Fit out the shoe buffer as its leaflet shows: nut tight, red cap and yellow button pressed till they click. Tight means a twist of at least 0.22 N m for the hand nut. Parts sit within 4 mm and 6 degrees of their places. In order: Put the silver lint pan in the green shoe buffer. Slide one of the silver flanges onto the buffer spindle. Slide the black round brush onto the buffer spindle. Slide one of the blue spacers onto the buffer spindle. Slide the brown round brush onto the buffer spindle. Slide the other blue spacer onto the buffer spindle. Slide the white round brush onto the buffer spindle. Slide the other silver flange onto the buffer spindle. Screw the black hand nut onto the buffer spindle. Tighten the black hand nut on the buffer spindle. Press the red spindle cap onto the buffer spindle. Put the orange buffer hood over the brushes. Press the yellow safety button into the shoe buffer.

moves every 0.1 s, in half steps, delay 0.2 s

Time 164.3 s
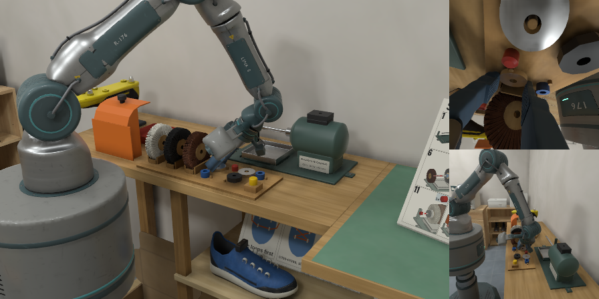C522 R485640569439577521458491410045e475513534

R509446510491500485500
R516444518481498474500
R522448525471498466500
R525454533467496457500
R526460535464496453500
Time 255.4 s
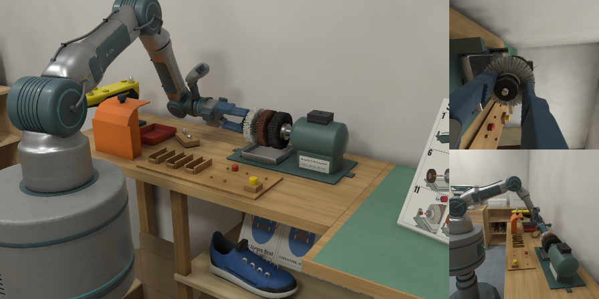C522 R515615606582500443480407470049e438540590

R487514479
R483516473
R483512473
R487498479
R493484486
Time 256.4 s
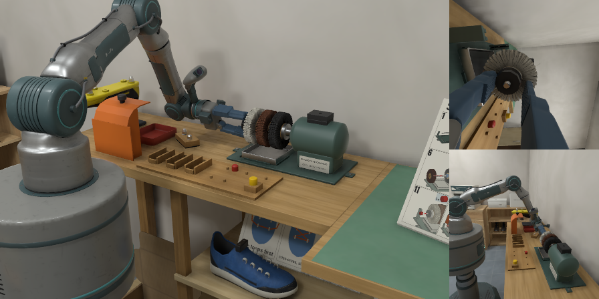C522 R513615603582500443480407471051e438538589

R506514507
R496520494
R489516480
R483514473
R483514473
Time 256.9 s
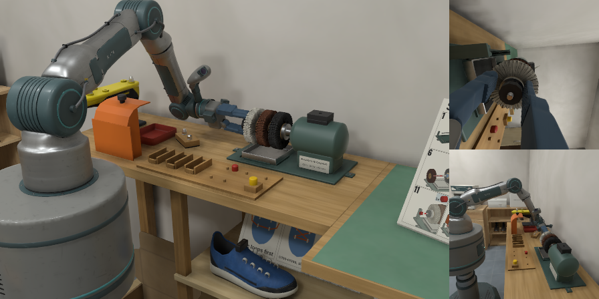C522 R514617604582500443479407470049e439541590

R487498479
R493482486
R503476499
R511482514
R516484522
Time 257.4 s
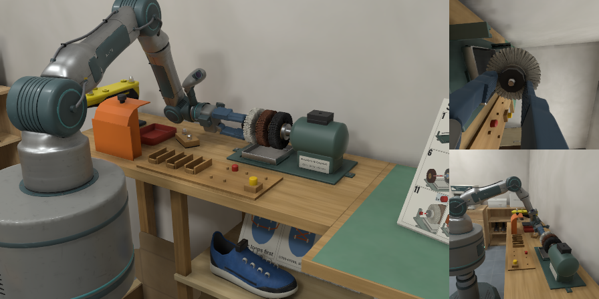C522 R511617601582500443480407470051e438538589

R517484521
R513500515
R508514508
R497520492
R487514479
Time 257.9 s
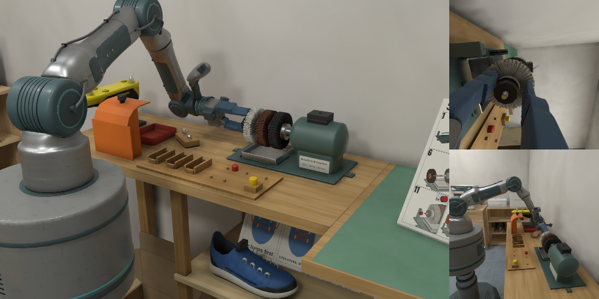C522 R515616606582500443479407470049e439541590

R483514473
R483512473
R486498478
R491482485
R502476501
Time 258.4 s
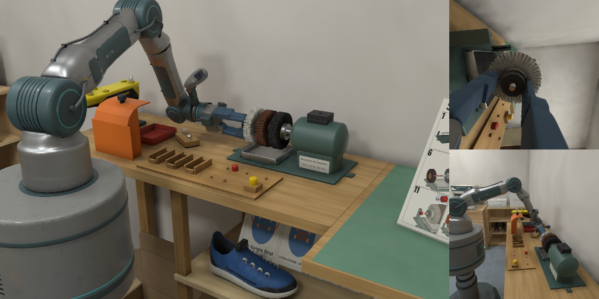C522 R512619601582500443479407470049e438540590

R511482514
R518486523
R518488523
R511492514
hold
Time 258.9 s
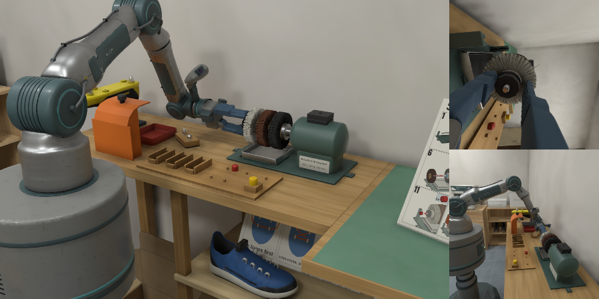C522 R514615605582500443480407470050e439539590

hold
hold
R494510489
R488520482500500500488
R491516485
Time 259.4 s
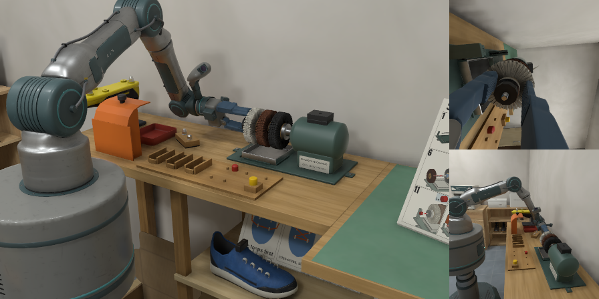C522 R515616605582500443479407470049e439540590

hold
hold
hold
R502498496500500500494
hold
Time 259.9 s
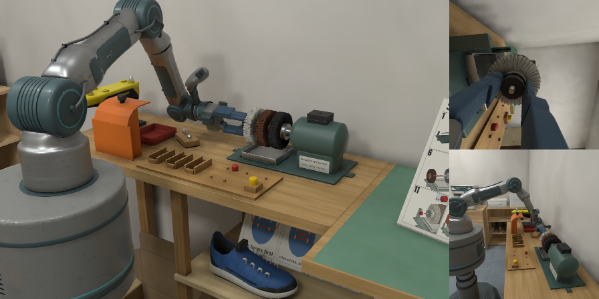C522 R513618603582500443479407470041e439541590

hold
R500498496506500496500
R498498495514500493500
R499500493521500487500
R499500493524500484500
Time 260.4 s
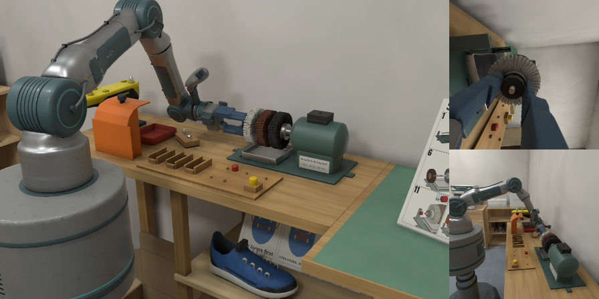C522 R513618603582500443476409466040e439541590

R497500492528500482500
R497502492528500482500
R499502493528500482500
R499502493528500482500
R498502495528500482500
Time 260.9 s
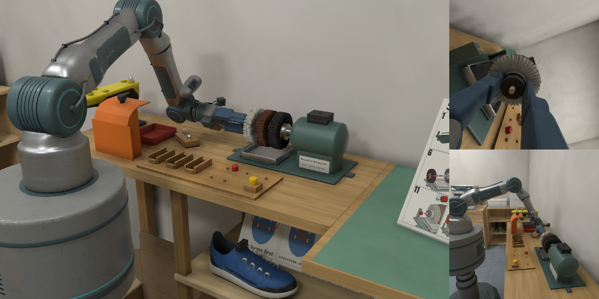C522 R513619602582500443463423448040e438541590

R498502495528500482500
R498502495528500482500
R498502495527500483500
R498504495527500483500
R498504495528500482500
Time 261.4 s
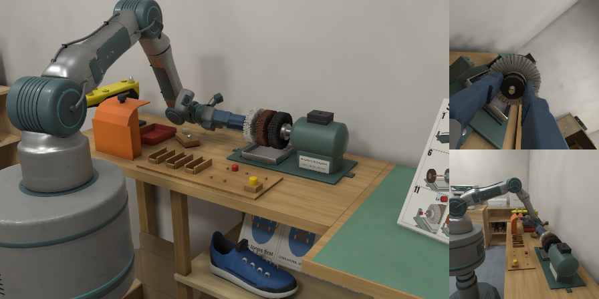C522 R512620601582500443451446431040e438541590

R500504496528500482500
R500504496527500483500
R499502497517500490500
hold
hold
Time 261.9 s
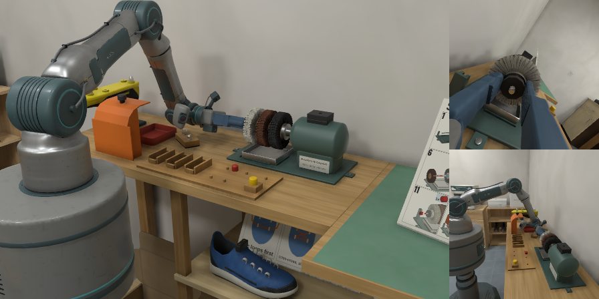C522 R512621601582500442445473421040e438542591

R498498495500500500512
R497496492494500504500
R498488495465500524500
R502480501434500545500
R506478507420500557500
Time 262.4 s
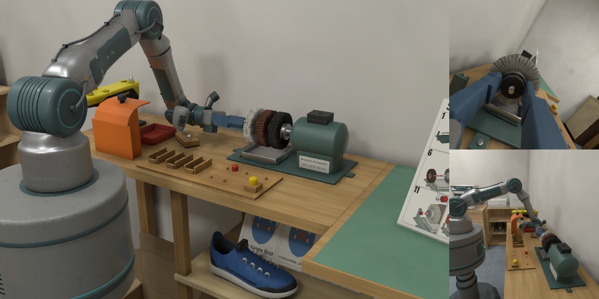C522 R511621600582500442447462424052e438541590

R509482508418500558500
R510486511418498558500
R511490514419498556500
R511494514419500556500
R511498514423500551500
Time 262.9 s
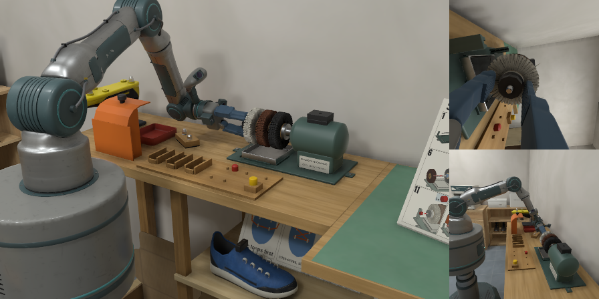C522 R514617604582501442491401486052e438540590

R508502508452498534500
R502504501484498512485
hold
hold
hold
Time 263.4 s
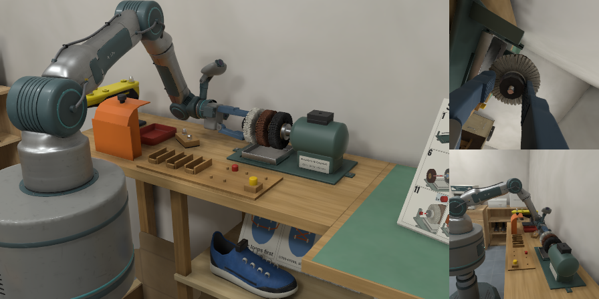C522 R515618606582501442512402516041e439542590

R499498497501500498493
hold
hold
hold
R499496497506500496500
R498496495512500492500
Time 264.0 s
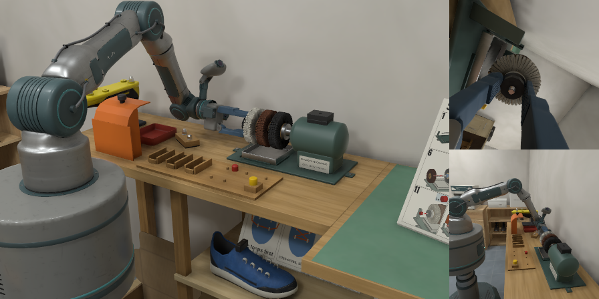C522 R515618606582500442511402515040e439542590

R498496495519500487500
R496496494525500483500
R497496492528500482500
R497498492528500482500
R497498492528500482500
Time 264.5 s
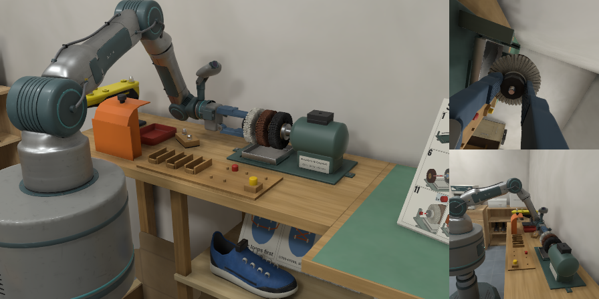C522 R514618605582500443498400497040e439541590

R496498494528500482500
R496498494528500482500
R496500494528500482500
R496500494528500482500
R496500494528500482500
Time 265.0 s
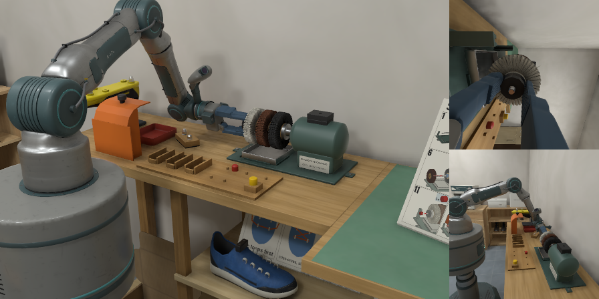C522 R514618603582500443481406472040e439541590

R496500494528500482500
R496500494528500482500
R496502494528500482500
R496502494528500482500
R498502495528500482500
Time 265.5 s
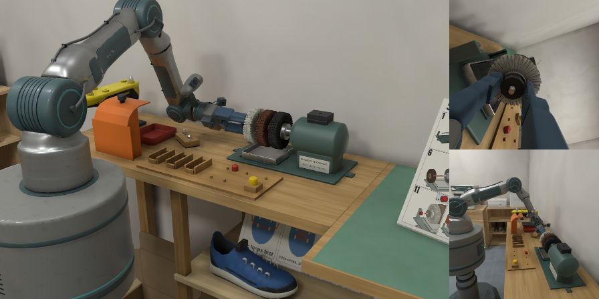C522 R513619602582500443465421450040e438540590

R498502495528500482500
R498502495528500482500
R498504495528500482500
R497504497528500482500
R497504497526500481500
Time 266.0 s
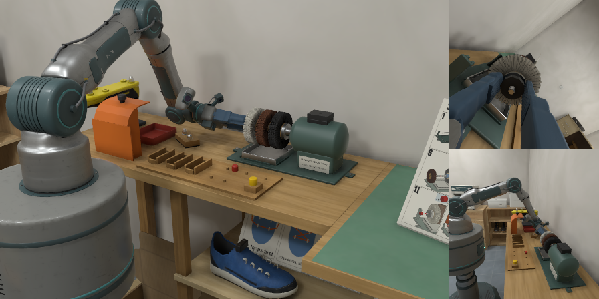C522 R512620601582500443452447431040e438541590

R497504497525500483500
R499504497527500483500
R499504497528500482500
R499504497527500483500
R499502497517500490500
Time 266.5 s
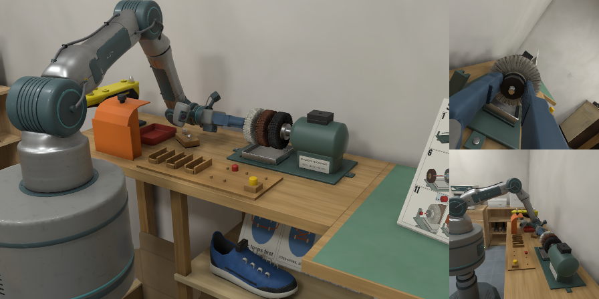C522 R512621601582500443445472421040e438542591

hold
hold
R497498497499500502511
R496496494494500504500
R498488495465500524500
R500482500434500545500
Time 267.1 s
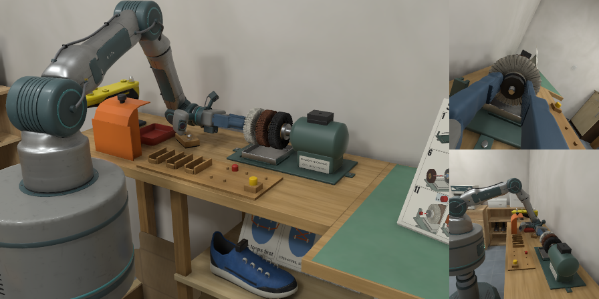C522 R512622600582500443444480420041e438542591

R507480505420500557500
R509482508418500558500
R510484511418500558500
R510488513418500558500
R511492514419498556500
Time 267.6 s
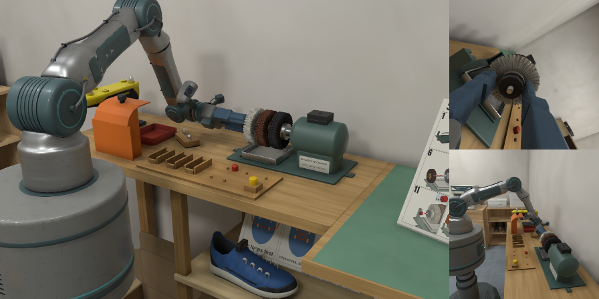C522 R513617602582501442473412460052e438540590

R511496514423498551500
R508500508451498533500
R502504501484498512485
hold
R499500497
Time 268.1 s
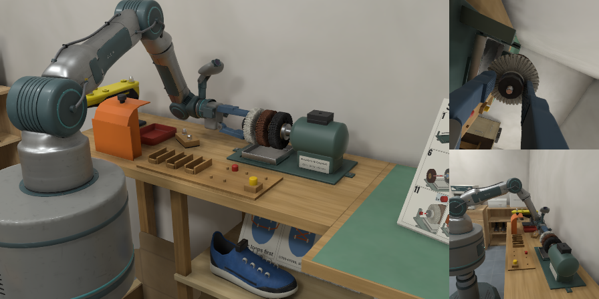C522 R515617605582500442508401511052e439542590

R499498497501500498500
hold
hold
R499498497500500500493
R499498497500500500504
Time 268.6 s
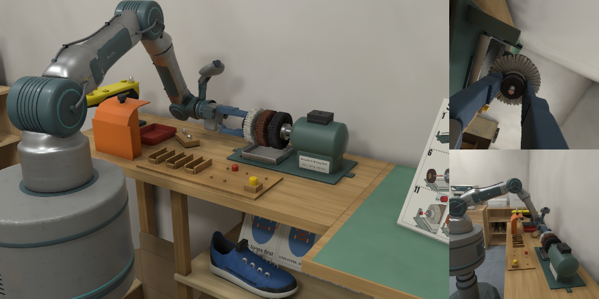C522 R515618605582500443508401511041e439542590

hold
hold
hold
hold
R499496497506500496500
R498496495513500490500
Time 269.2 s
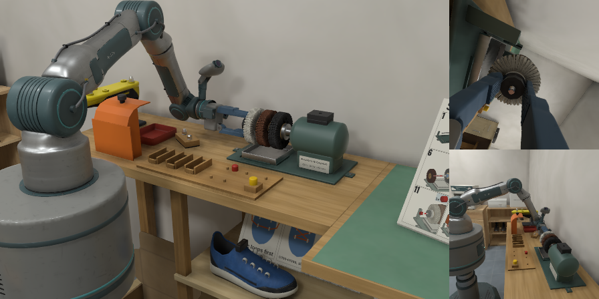C522 R515618605582500443508401510041e439542590

R498496495519500487500
R496496494525500483500
R497498492528500482500
R497498492528500482500
R497498492528500482500
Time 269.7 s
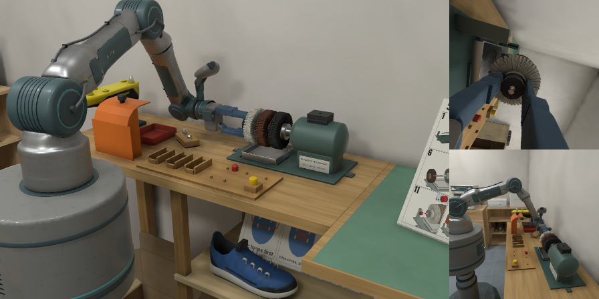C522 R514618604582500443495400492041e439541590

R497498492528500482500
R496500494528500482500
R496500494528500482500
R496500494528500482500
R496500494528500482500
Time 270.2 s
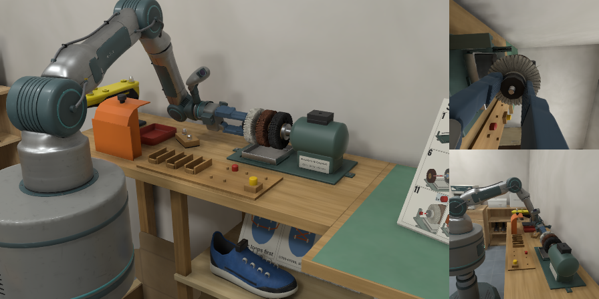C522 R513618603582500443478408467041e439541590

R496502494528500482500
R496502494528500482500
R498502495528500482500
R498502495528500482500
R498502495528500482500
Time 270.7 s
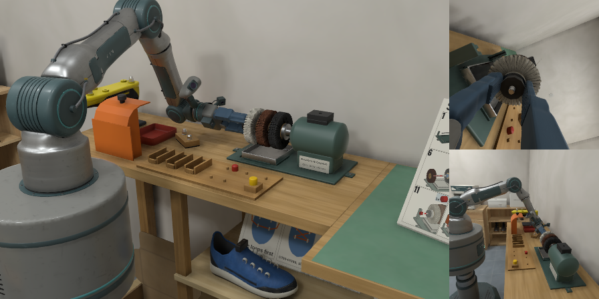C522 R513619602582500443461427444041e438541590

R498504495528500482500
R498504495528500482500
R498504495528500482500
R497504497528500482500
R499504497528500482500
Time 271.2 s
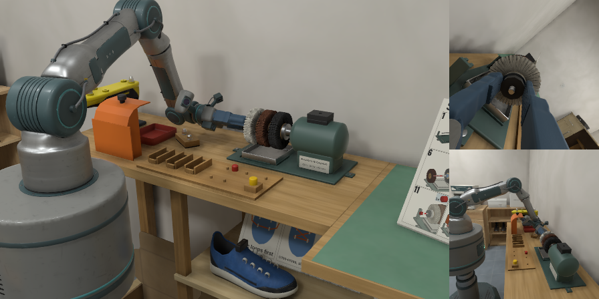C522 R512620601582500443451448430041e438541590

R499504497528500482500
R499504497527500483500
R499502497518500488500
hold
hold
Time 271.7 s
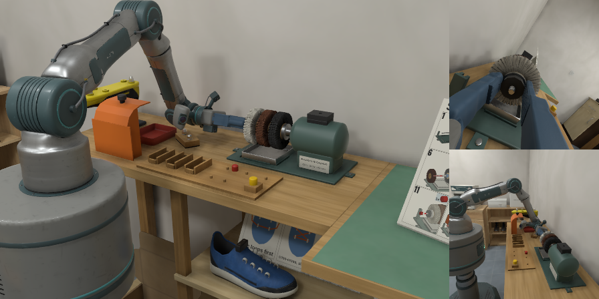C522 R512621601582500443445473421041e438542591

R497498497502500501511
R496496494496500505500
R497488497465500524500
R502482501434500545500
R507480505421500555500
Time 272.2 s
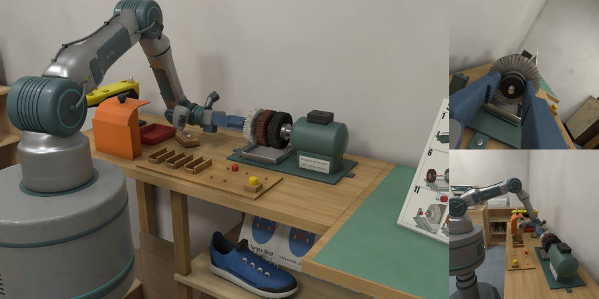C522 R511621600582500443447462424052e438541590

R509482508418500558500
R510486511418500558500
R511490514419500556500
R511494514419498556500
R511498514424498554500
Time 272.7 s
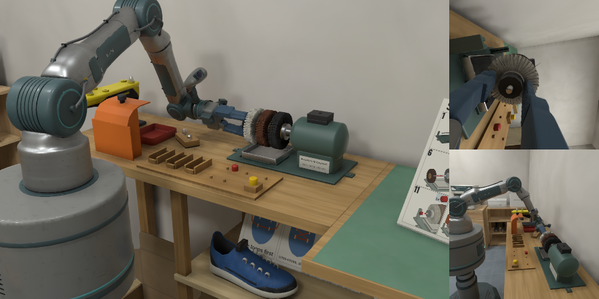C522 R514617604581501442491401487052e439540590

R508500508452498534500
R502504501483498510485
hold
R499500497
hold
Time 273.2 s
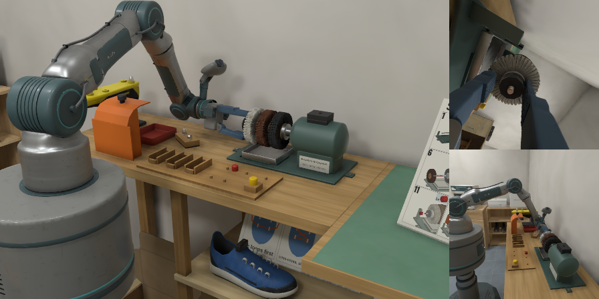C522 R515618606582500443511402516046e439542590

hold
hold
R499496497502500501493
R499496497502500501504
hold
hold
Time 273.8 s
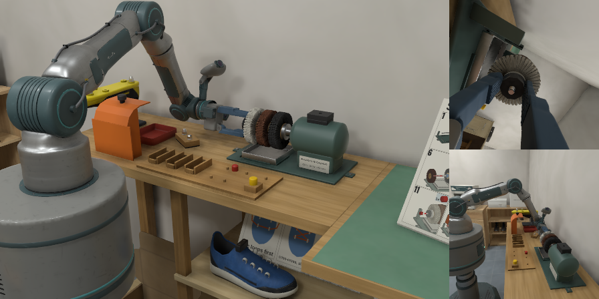C522 R515618606582500443511402516041e439542590

hold
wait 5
R497494497506500496500
R497494497512500492500
R496494494521500487500
R496496494527500483500
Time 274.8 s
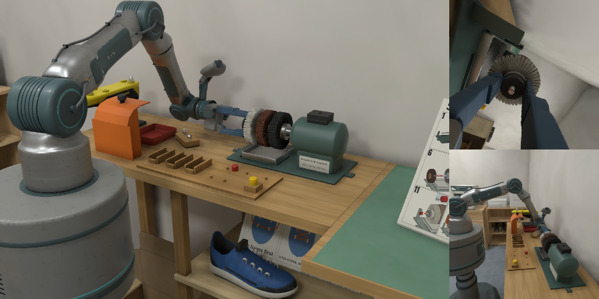C522 R515618605582500443509401512041e439542590

R495496496529500480500
R495496496529502480500
R496496494529502480500
R496496494529500480500
R496496494530500481500
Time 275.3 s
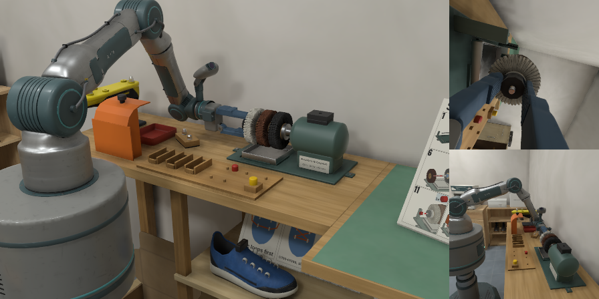C522 R514618604582500443492401488040e439541590

R496496494528500482500
R496496494522500486500
R497496497516500489500
R497496497512500492500
R497496497512500492500
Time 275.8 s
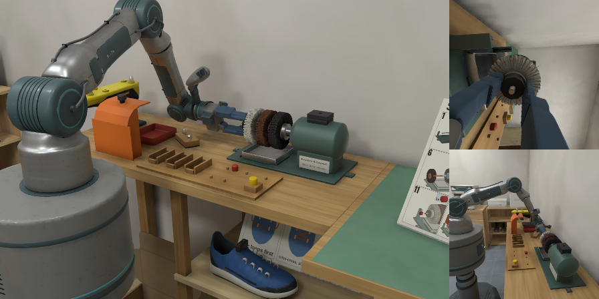C522 R513618603582500443479407469040e438540590

R497496497512502492500
R497496497512502492500
R497496497512500492500
R497496497510500491500
R497496497510500491500
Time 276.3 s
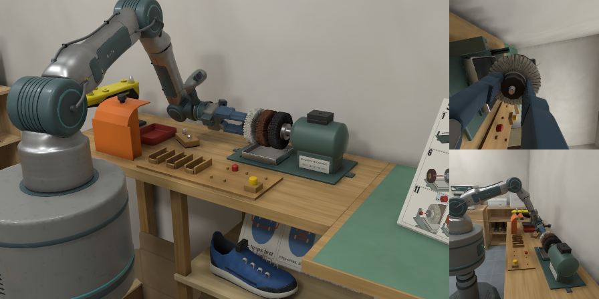C522 R513618603582501443473412461040e438540590

R497498497512500492500
R497498497512500492500
R497498497513500490500
R498500495519500487500
R496500494527500483500
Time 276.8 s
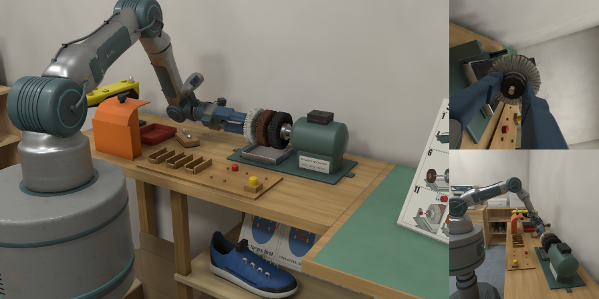C522 R513618603582500443468418454041e438540590

R496502494530500481500
R496502494530500481500
R496504494529500480500
R498504495528500482500
R498504495528500482500
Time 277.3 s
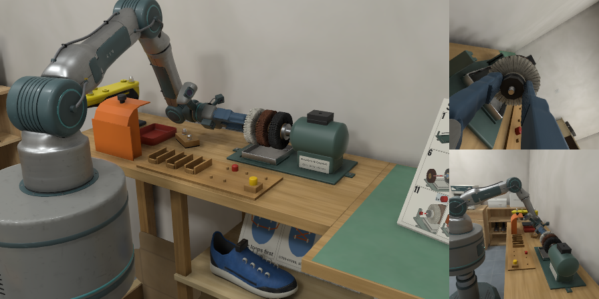C522 R512619602582500443456436437041e438541590

R498502495530500482500
R498504495530500481500
R498504495530500482500
R498504495524500486500
R499502497516500489500
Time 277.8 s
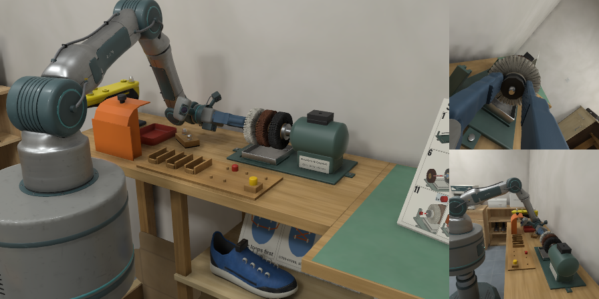C522 R512621601582500443447464423040e438541591

R501500498512500492500
R501500498512500492500
R501500498512500492500
R501500498511500494500
R501500498
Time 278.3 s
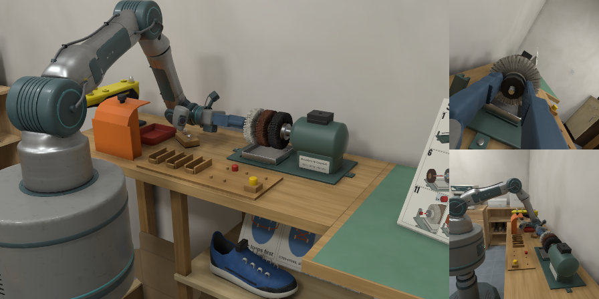C522 R511621601582500443444475421041e438542591

hold
hold
R498500495503500499511
R496496494497500503500
R498488495468498523500
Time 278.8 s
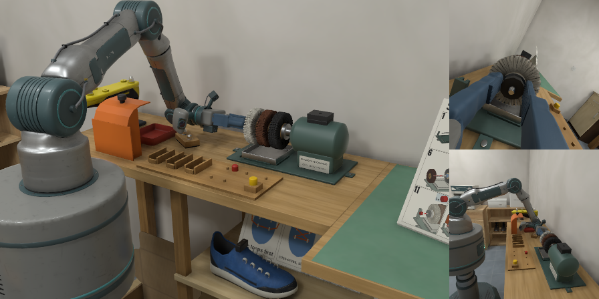C522 R511621601582500442444479420042e438542591

R502480501437498544500
R507480505421500555500
R509482508419500556500
R510484511419500556500
R510488513417500555500
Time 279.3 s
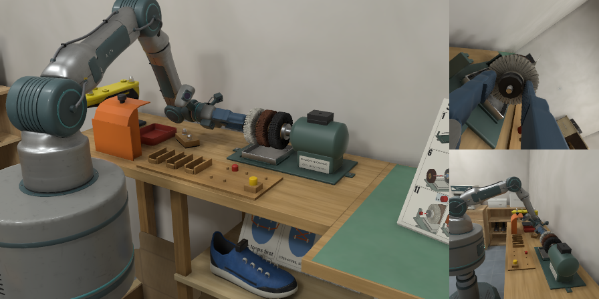C522 R513617602582501443468417453052e438539590

R511492514416500557500
R511496514424498554500
R508500508453498532500
R502504501484498511485
R499504497
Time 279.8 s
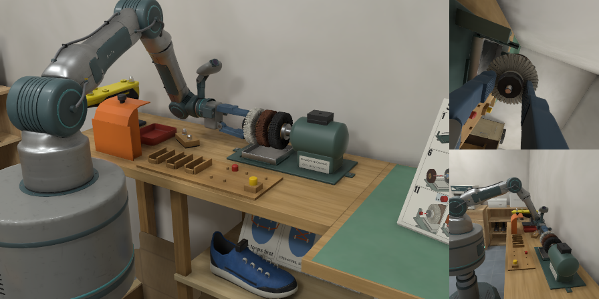C522 R515617606582500442507401510052e439541590

hold
R499498497500500500500
hold
hold
R501494498500500500493
R501494498500500500504
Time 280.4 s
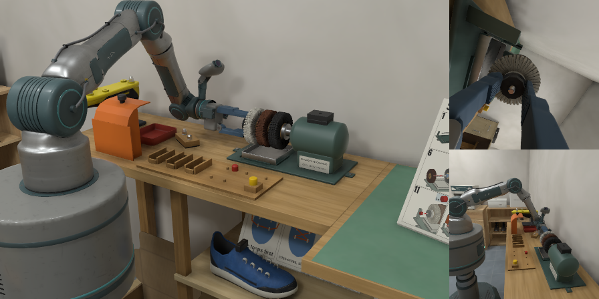C522 R515618605582500443508401511041e439542590

hold
hold
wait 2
R499494497506500496500
R498494495513500490500
R498494495520500485500
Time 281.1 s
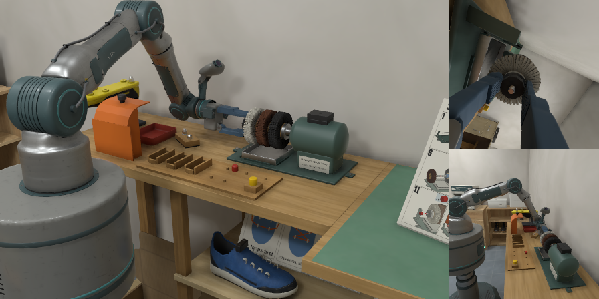C522 R515618605582501443508401510041e439542590

R498496495525500483500
R498496495522500486500
R498496495516500489500
R498496495510500491500
R499496497510500493500
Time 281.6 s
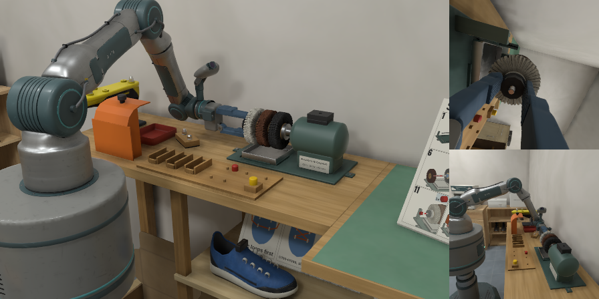C522 R514618605582501443496400493040e439541590

R499494497510500493500
R499494497513500490500
R498496495519500487500
R499498497499500502500
R501498498
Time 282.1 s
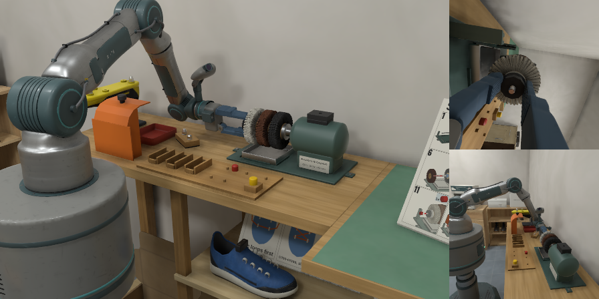C522 R514618604582500443489402483041e439541590

hold
hold
hold
R498496495507500494500
R497496492516500489500
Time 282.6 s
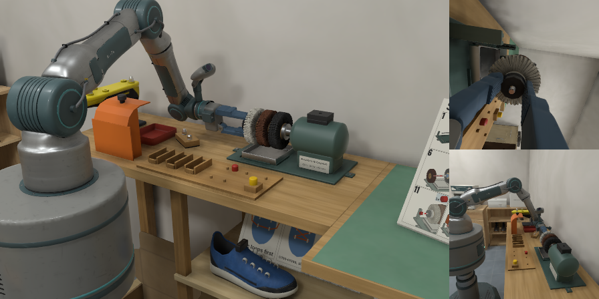C522 R514618604582500443491401487040e439541590

R499496493516500489500
R500496496
hold
hold
hold
